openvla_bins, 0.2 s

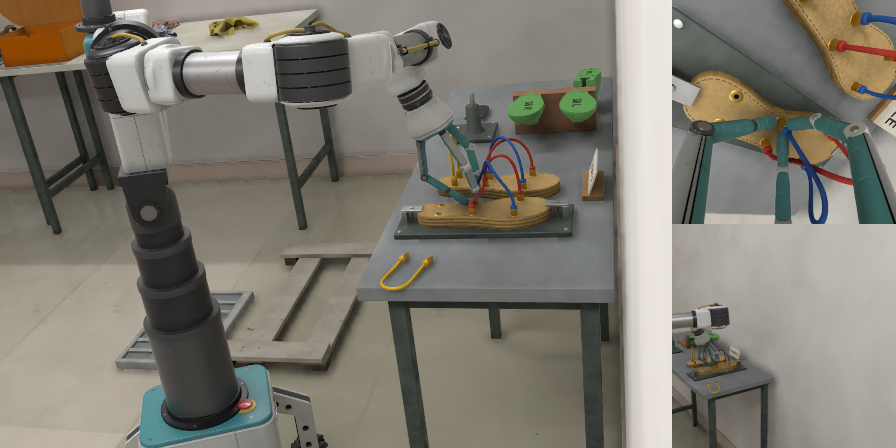R 253 -53 1589, 52 80 29, 84 -40 -38, 12, tips 0 -17 199, 10 5 197, -9 4 197. Base. Camera 1511, -16 -90 -42

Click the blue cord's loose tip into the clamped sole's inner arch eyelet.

128 128 128 128 128 128 0 128 128 128 128 128 128 128 128 128 128 128 128
